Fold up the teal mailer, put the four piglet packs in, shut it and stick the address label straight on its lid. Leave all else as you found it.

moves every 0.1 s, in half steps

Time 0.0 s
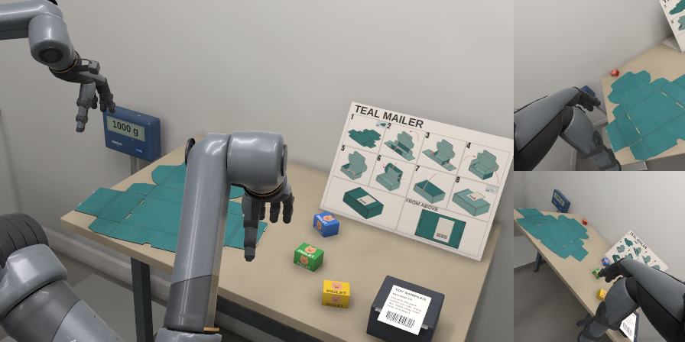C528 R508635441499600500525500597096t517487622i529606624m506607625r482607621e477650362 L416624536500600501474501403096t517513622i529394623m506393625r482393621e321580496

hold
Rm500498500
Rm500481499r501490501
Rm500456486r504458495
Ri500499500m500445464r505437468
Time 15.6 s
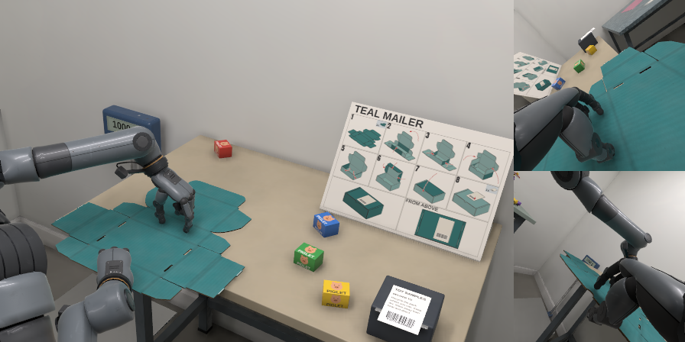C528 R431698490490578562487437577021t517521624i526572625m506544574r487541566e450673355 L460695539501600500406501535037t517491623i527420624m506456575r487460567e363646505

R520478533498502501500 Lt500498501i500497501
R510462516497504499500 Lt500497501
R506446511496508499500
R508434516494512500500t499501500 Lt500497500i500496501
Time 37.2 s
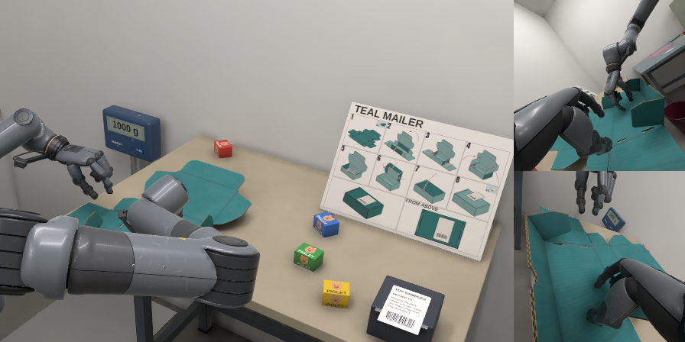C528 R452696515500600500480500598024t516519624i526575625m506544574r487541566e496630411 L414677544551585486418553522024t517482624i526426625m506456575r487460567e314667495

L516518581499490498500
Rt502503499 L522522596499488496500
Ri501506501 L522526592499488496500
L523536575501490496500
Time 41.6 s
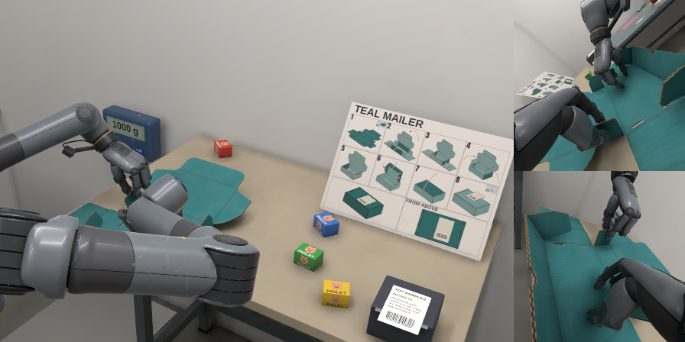C528 R452696515500600500480500598023t516518623i526571624m506544575r487541567e496630411 L433684553520598502411517542000t517468624i524448625m506456575r487460567e337654509

Lt500495500
Rt502499501i501513502 Lt501493498i500507497r500500499
Lt502480491i498522488m500500497r500500497
Ri501513501 Lt504467483i497533478
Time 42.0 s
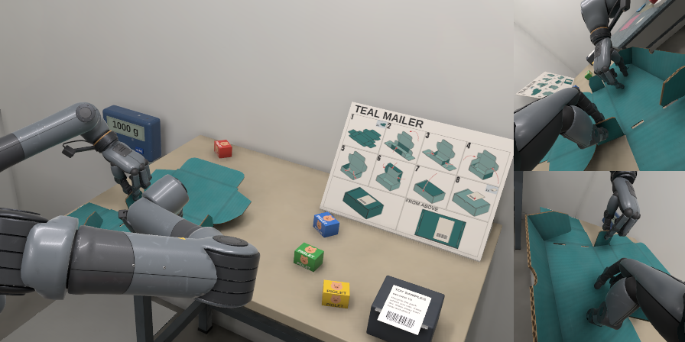C528 R452696515500600500480500598023t517518624i526572625m506544575r487541567e496630411 L433684553520598502411517542000t517464624i524450625m506456575r487460566e337654508

Lt505464481i497534476m500500497r500500497
Ri501513501 Lm500500497r500500497
Ri501512501 L502502506m500500497r500500497
Lm500500497r500500497
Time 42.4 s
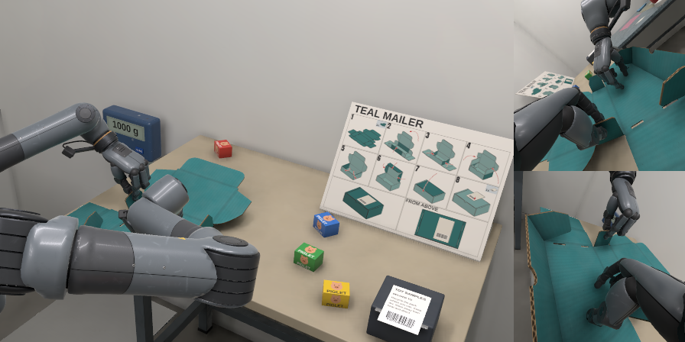C528 R452696515500600500480500598024t517518624i526574625m506544575r487541567e496630411 L433684553520598502411518541000t516463623i524451624m506456570r487460562e337654508

L504500505t507465481m500500497r500500497
hold
Li497534476m500500497r500499498
hold
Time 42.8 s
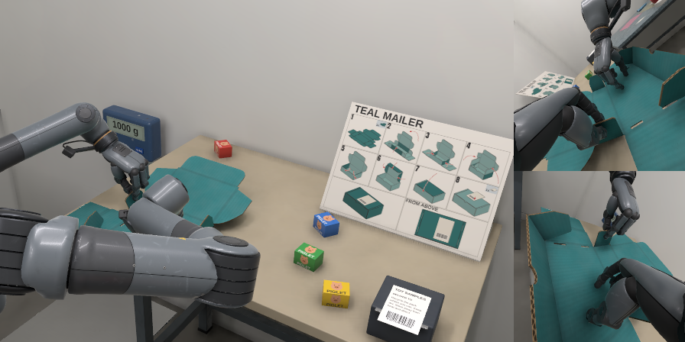C528 R452696515500600501480499598024t517519624i526575625m506544575r487541567e496630411 L433684553520598502411518541000t516463623i524451624m506456566r487459558e337654508

Lm500500497r500499498
L499500496504500499500
L491496482513498495500
L485498471518498491500t507466482m500499499r500499499
